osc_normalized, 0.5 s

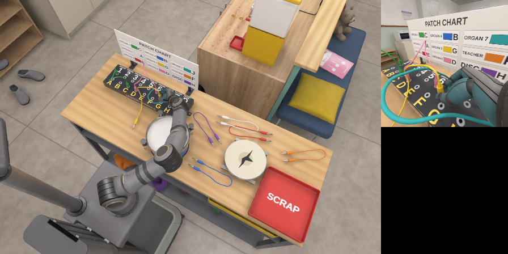R 598 132 104, -19 68 -71, 96 27 0, 2, tips 13 30 104, 13 51 105, 6 38 53. Base. Camera 9 -381 1259, 39 22 -89, 49 -87 0

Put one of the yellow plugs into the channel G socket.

[-0.007, 0.019, -0.053, 0.000, 0.000, 0.000, 1.00, 0.000, 0.000, 0.000, 0.000, 0.000, 0.000, 0.000, 0.000, 0.000, 0.000, 0.000, 0.000]
